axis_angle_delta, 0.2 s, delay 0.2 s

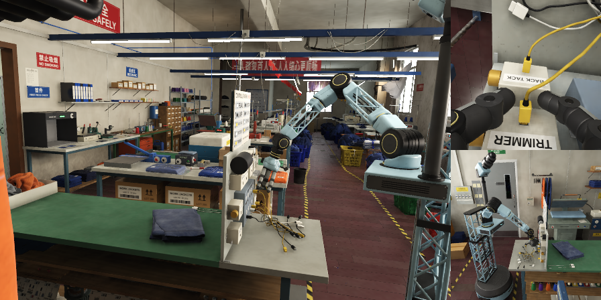R 753 -57 211, 29 12 -95, -40 92 0, 25, tips 0 -24 176, 30 122 159, 0 24 178, -30 121 160. Base. Camera 7 1655 702, 50 -85 -15, -86 -51 3

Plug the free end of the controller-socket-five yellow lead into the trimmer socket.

position: 0.0 0.0 -0.1; rotation: 0.10 0.60 -0.79 0.7; gripper: 1.9; thumb: 0.0 0.4 0.0; index: 0.0 0.2 -0.2; middle: 0.0 -0.4 0.0; ring: 0.0 0.3 -0.3
base: 0.0 0.0 0.0
